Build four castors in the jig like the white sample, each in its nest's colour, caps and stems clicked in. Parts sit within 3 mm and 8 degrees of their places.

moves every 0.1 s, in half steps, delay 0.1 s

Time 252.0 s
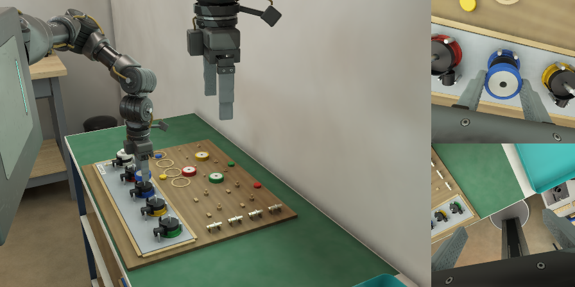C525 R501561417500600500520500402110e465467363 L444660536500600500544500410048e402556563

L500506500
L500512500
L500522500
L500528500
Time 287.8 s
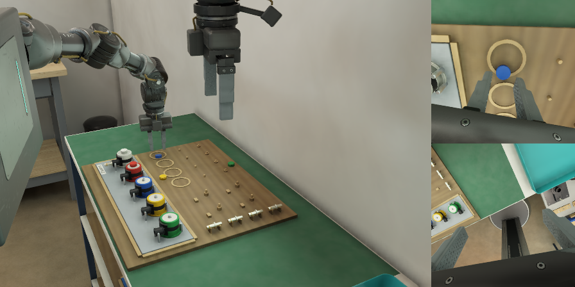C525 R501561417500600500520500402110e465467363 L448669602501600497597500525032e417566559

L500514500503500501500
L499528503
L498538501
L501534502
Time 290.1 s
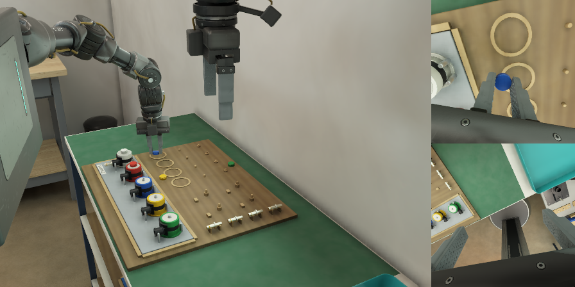C525 R501561417500600500520500402110e465467363 L447668591502600502600498501022e405559562

L498486438505538497500
L497486436504536498500
L497486436504536498500
L497488436504538498500
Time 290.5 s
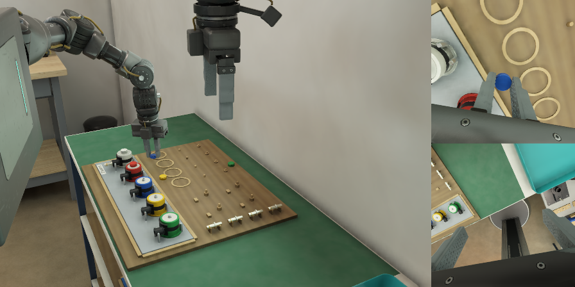C525 R501561417500600500520500402110e465467363 L447665579505600505597497475022e398556564

L497488436504538498500
L497486436504538498500
L498486438505538497500
L500486437505538497500
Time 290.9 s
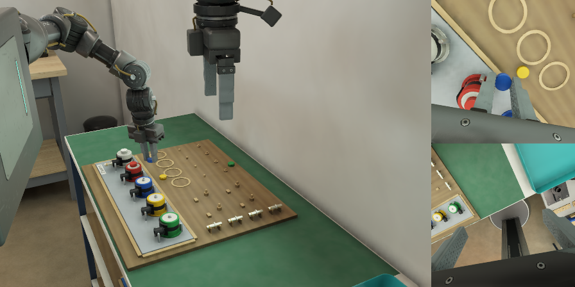C525 R501561417500600500520500402110e465467363 L446662566507600507587497451022e393554564

L497486436504536498500
L497486436504536498500
L497488436504538498500e501494502
L499488436504538498500e505494502
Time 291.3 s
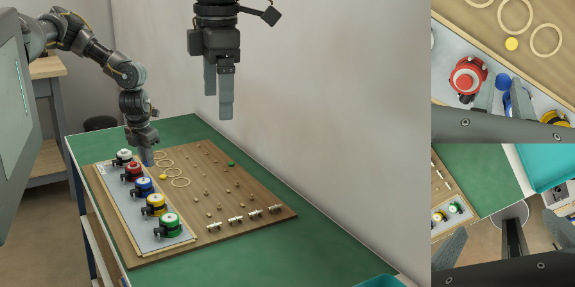C525 R501561417500600500520500402110e465467363 L446659554511599508572498431022e391554564

L500486437504538498500
L499488445504536498500
L499494453504532498500
L499508467504520498500
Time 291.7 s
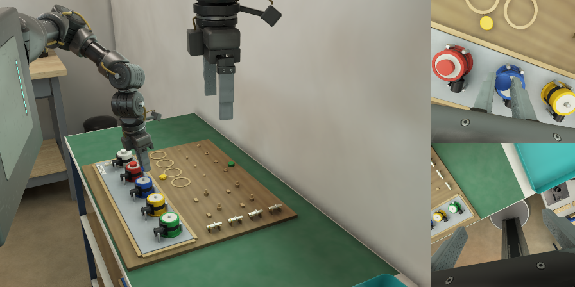C525 R501561417500600500520500402110e465467363 L446657542514599507552499414022e393553564

L498520479
L499520489
hold
hold
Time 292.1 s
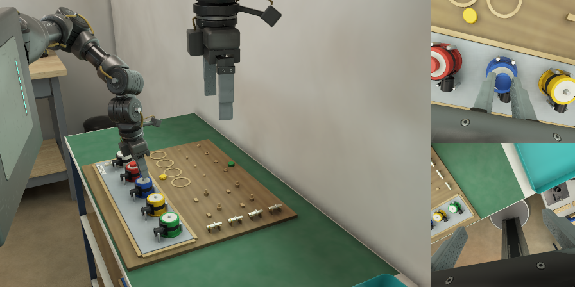C525 R501561417500600500520500402110e465467363 L446660537515598508544500410022e395555564

hold
hold
hold
L497500499499500498500
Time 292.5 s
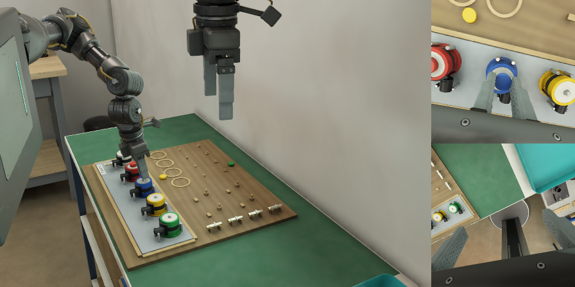C525 R501561417500600500520500402110e465467363 L446660537516598508544500410022e395555564

L495502498
L495506498497500499500
L497510499
L500516500
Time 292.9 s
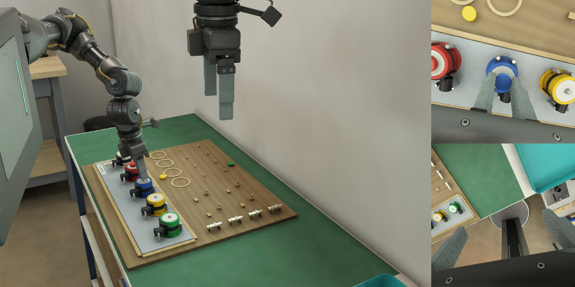C525 R501561417500600500520500402110e465467363 L445660537516598507544499410022e394555564

L502520499
L500522500
L500520500
L498520501
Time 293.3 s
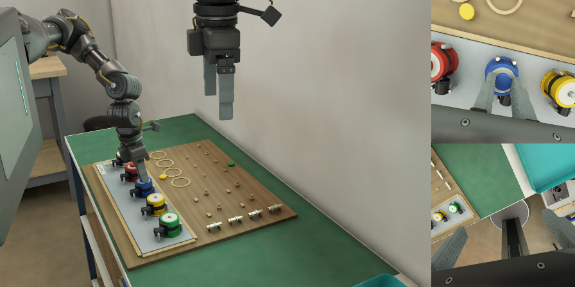C525 R501561417500600500520500402110e465467363 L445663537517598507544499410022e395556564

hold
L498512501
L498506501
hold
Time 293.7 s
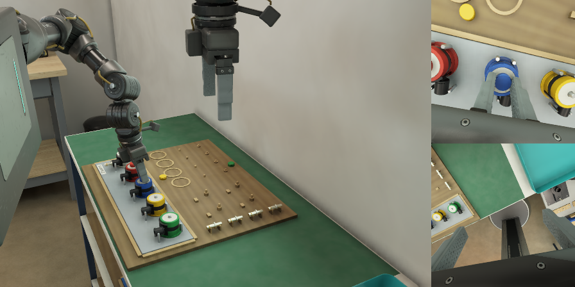C525 R501561417500600500520500402110e465467363 L445663537517598507544498410022e395556564

hold
hold
hold
hold
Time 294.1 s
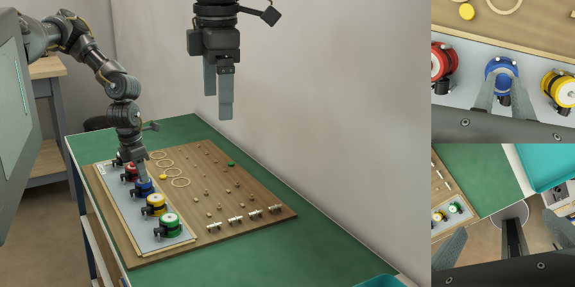C525 R501561417500600500520500402110e465467363 L445663537517598507544498410022e395556564

L500500500
L500496500
L500494500
hold
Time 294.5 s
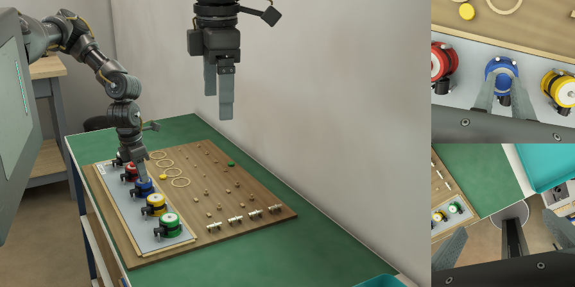C525 R501561417500600500520500402110e465467363 L445663537517598506544498410022e395556564

hold
hold
hold
L498502501
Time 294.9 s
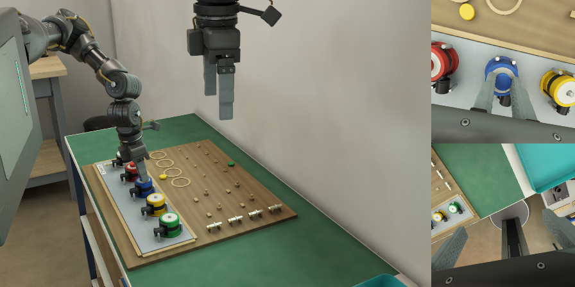C525 R501561417500600500520500402110e465467363 L445662537516598506544498410022e395556564

L498506501500500500510
hold
hold
hold
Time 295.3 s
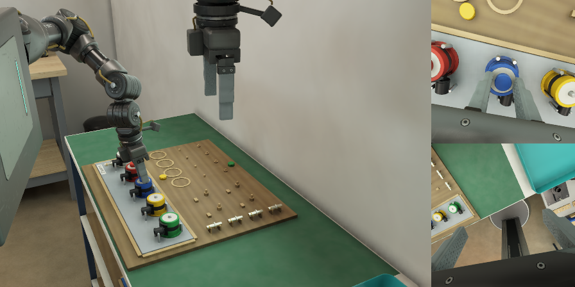C525 R501561417500600500520500402110e465467363 L445663537516598506544498410032e394556564

L502498499
L502484499
L502470504
L512468528498500505500
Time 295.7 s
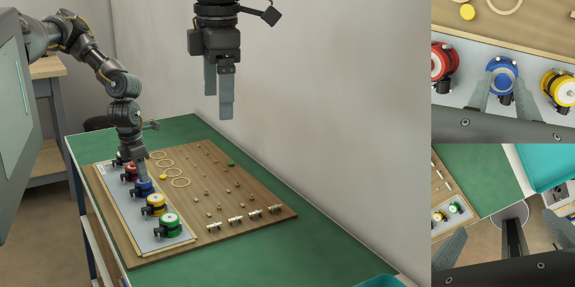C525 R501561417500600500520500402110e465467363 L445661537516598506544498410032e394556564

L522480554496500511500
L535504579495500516500
L538526590495500516500e556502496
L540538594493500517500e566508494
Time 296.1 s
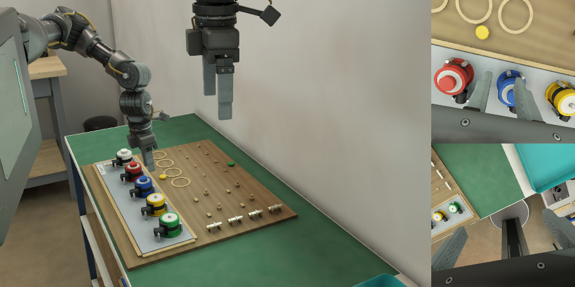C525 R501561417500600500520500402110e465467363 L450659548509600503544499410032e395554564

L536538585495500516500e569514490
L523538555496500511500e557520489
L510534529
L503522510
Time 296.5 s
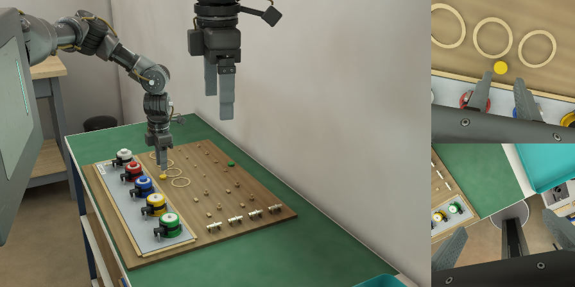C525 R501561417500600500520500402110e465467363 L456667562500600499544499410032e408557562

hold
hold
L499500498
hold
L500508500
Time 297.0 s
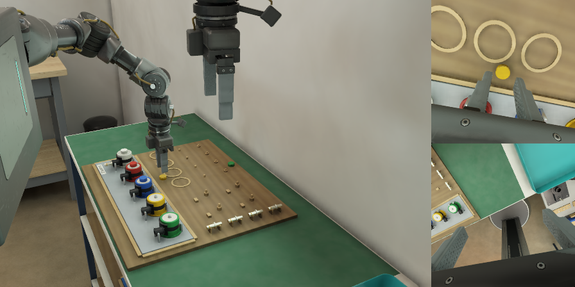C525 R501561417500600500520500402110e465467363 L456669563500600500544500410032e410558562

L498520501
L498532501
L497538499
L500530500
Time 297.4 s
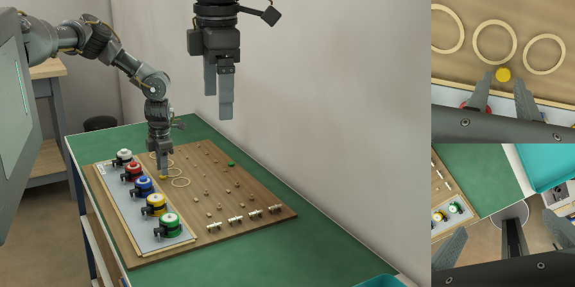C525 R501561417500600500520500402110e465467363 L456672563500600500544500410032e411560561

L500516500
hold
hold
L497498499500500500468
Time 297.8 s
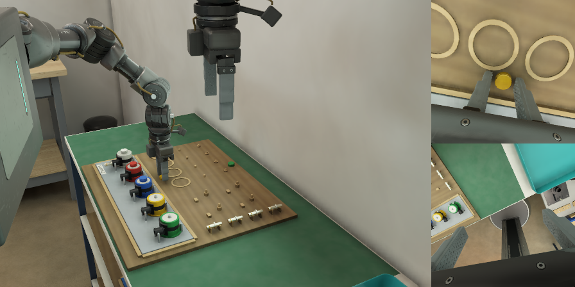C525 R501561417500600500520500402110e465467363 L456676563500600500544500410032e413562560

hold
L500500500
hold
hold
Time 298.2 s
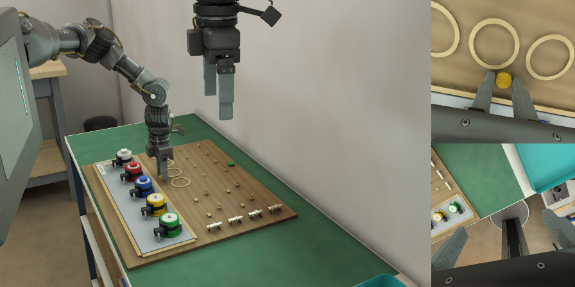C525 R501561417500600500520500402110e465467363 L456676563500600500544500410023e413562561

hold
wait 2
L500486500
L500470496
L500456469
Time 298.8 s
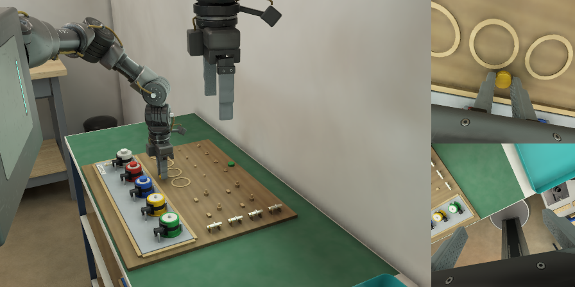C525 R501561417500600500520500402110e465467363 L456675563500600500544500410023e413562561

L502454436
L502458410
L504464395
L504470391e527490496
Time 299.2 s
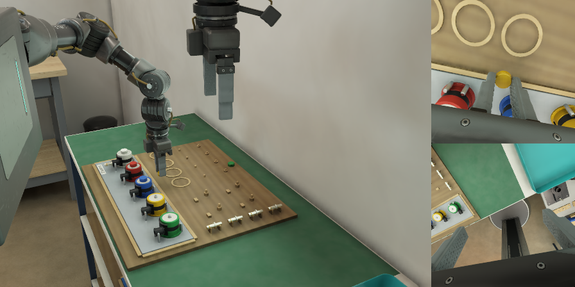C525 R501561417500600500520500402110e465467363 L456666550500600500544500410023e410558562

L505472393e537492493
L505470393e544498489
L502470392
L503472394
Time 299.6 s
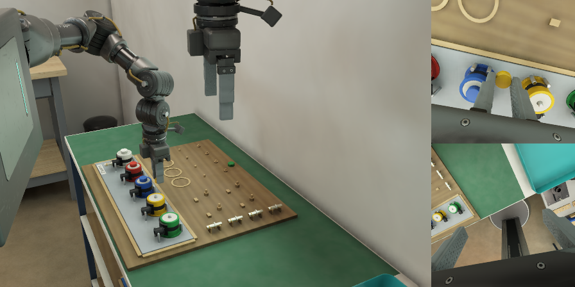C525 R501561417500600500520500402110e465467363 L457660529500600500544500410023e416557561

L505478402
L502498432
L503516465
L499518489
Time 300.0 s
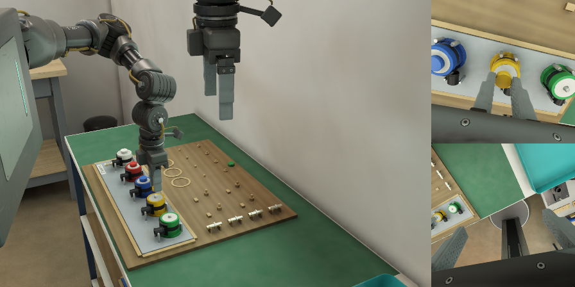C525 R501561417500600500520500402110e465467363 L457658513500600500544500410023e426558557

L499508498
hold
hold
hold
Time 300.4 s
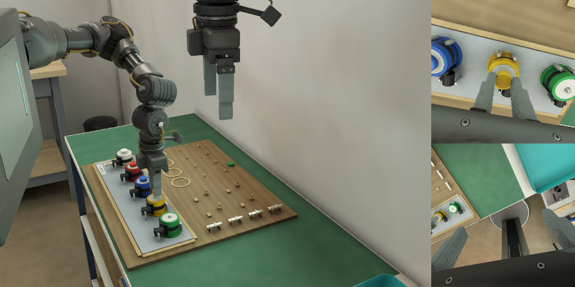C525 R501561418500600500520500402110e465467363 L457660512500600500544500410023e428560556

hold
L497500499
L494502496498500501500
L494506496
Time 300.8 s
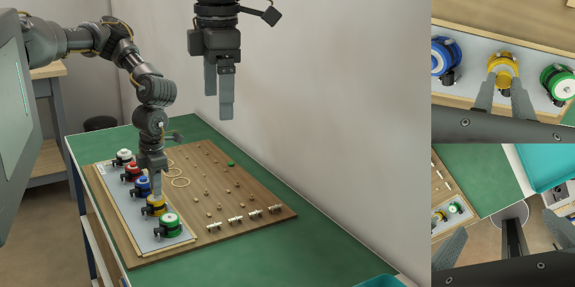C525 R501561417500600500520500402110e465467363 L457659512500600500544500410023e428560556

L499512498
L502518499
L500520500
L500520500
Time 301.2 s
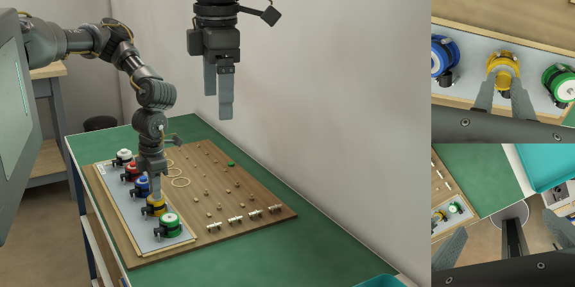C525 R501561417500600500520500402110e465467363 L457662511499600499544499410023e428561556

L500522500
L500522500
hold
L500514500
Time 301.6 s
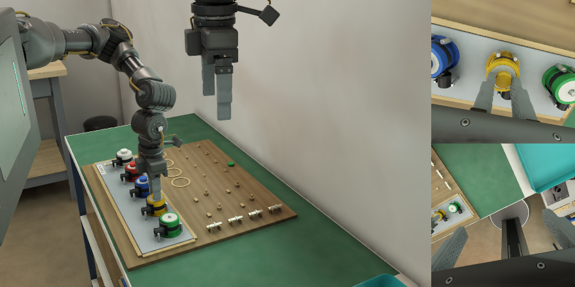C525 R500561417500600500520500402110e465467363 L457662511500600500544500410023e428562556

L500508500
hold
hold
L500506500
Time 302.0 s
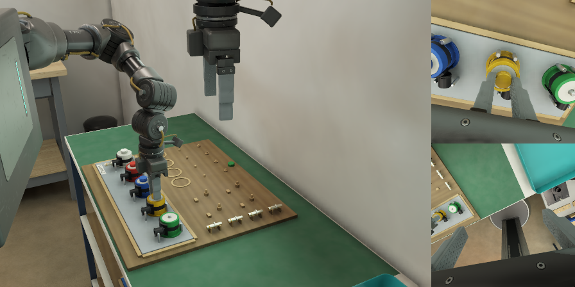C525 R501561417500600500520500402110e465467363 L457662511500600499544499410023e428562556

hold
hold
L500502500
L500496500
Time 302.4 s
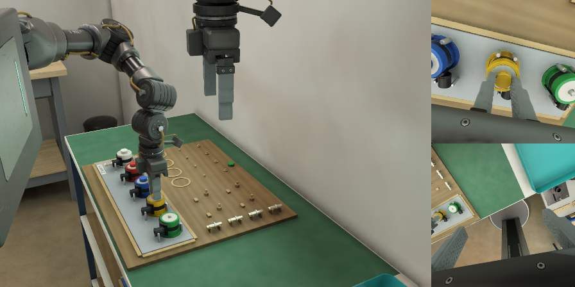C525 R501561417500600500520500402110e465467363 L457662511500600499544499410023e428562556

hold
L500496500
hold
hold
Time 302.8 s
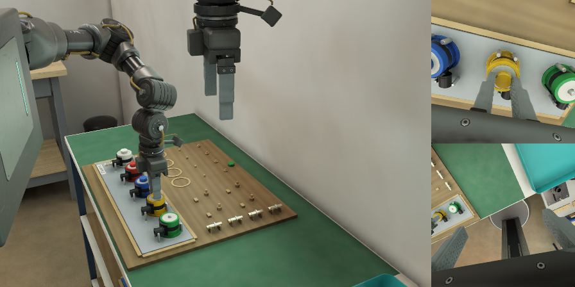C525 R501561417500600500520500402110e465467363 L457662512499600499544499410023e428562556

hold
hold
L500502500
L500504500500500500510
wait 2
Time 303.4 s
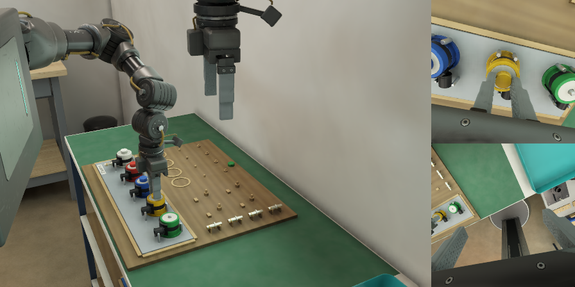C525 R501561417500600500520500402110e465467363 L457662512500600499544499410023e428562556

hold
L499498498
L499486498
L504474504
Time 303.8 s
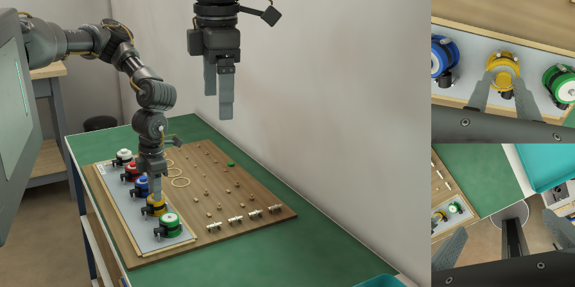C525 R501561417500600500520500402110e465467363 L457662511499600499544499410033e428562556

L523472529504500494500e490474507
L543482555505500488500
L562498579508500485500
L569510589508500485500
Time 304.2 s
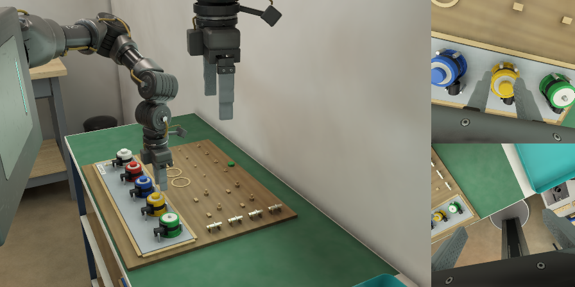C525 R501561417500600500520500402110e465467363 L462658518504600501544499410033e426558557

L571516594510500484500
L572516596509500482500
L573516593509500482500
L573514593509500482500
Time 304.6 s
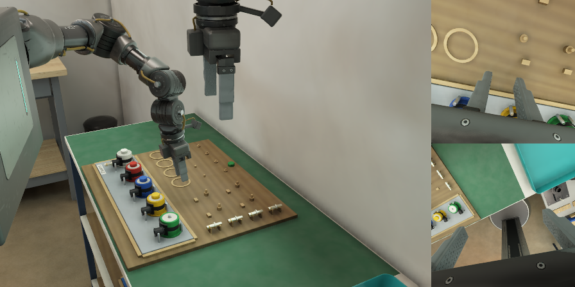C525 R501561417500600500520500402110e465467363 L476661537515599507544499410033e422558558

L573514593509500482500e507508496
L573516593509500482500e511510495
L573516593511500481500e516512492
L572514591511500481500e523516488
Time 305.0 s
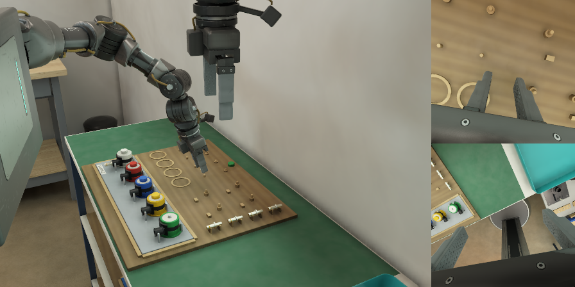C525 R501561417500600500520500402110e465467363 L491664555526596512544499410033e423560558

L572514591511500481500
L572514591509500482500
L571514590509500482500
L568512582509500482500
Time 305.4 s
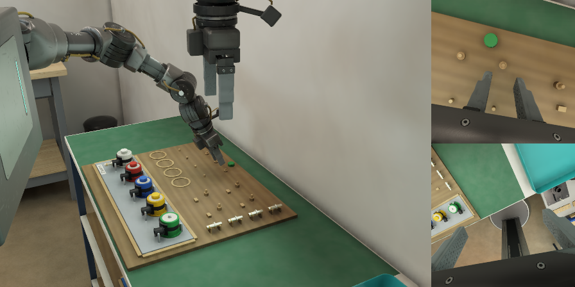C525 R501561417500600500520500402110e465467363 L505666573537591518544500410033e429564555

L552510564506500486500
L534506541504500491500
L517502521
hold
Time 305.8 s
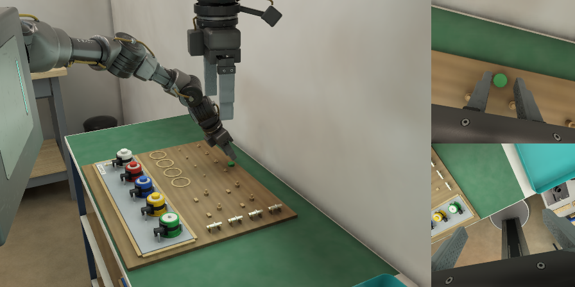C525 R501561417500600500520500402110e465467363 L514668585544587521544500410033e436570550

L500500500
hold
hold
L500514500502500499500
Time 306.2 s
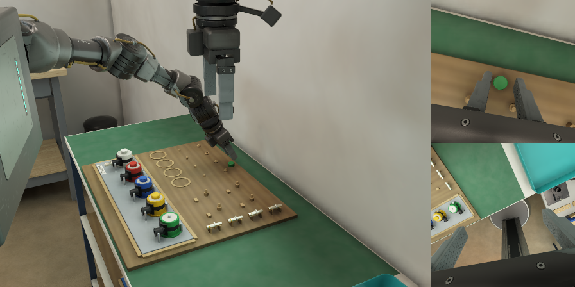C525 R501561417500600500520500402110e465467363 L515668585545587522544500410033e437571549

L499528498
L499538498
L501536497
L500522500
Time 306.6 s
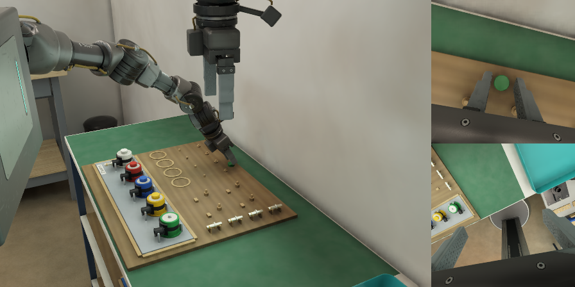C525 R501561417500600500520500402110e465467363 L515674585545586522544500410033e438575547

L499508498
hold
L499500498500500500467
hold
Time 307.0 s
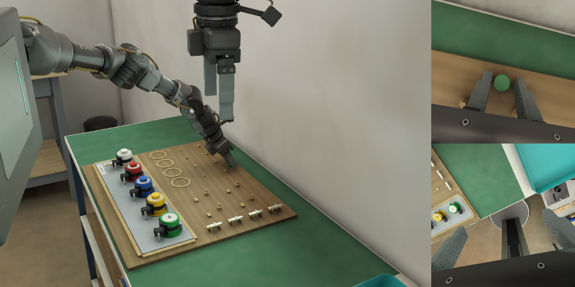C525 R501561417500600500520500402110e465467363 L515676585545586522544500410033e439577546

L500500500
hold
hold
hold
L500482500
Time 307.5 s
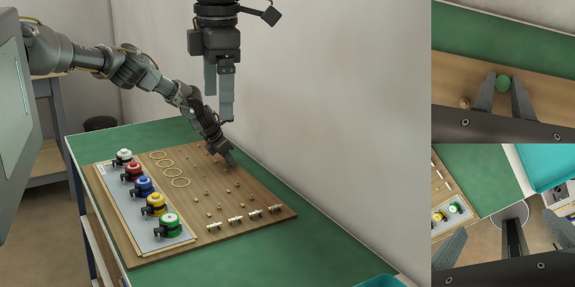C525 R501561417500600500520500402110e465467363 L515676585545586522544500410022e439577546

L496468493
L484458463
L468464427
L455470402
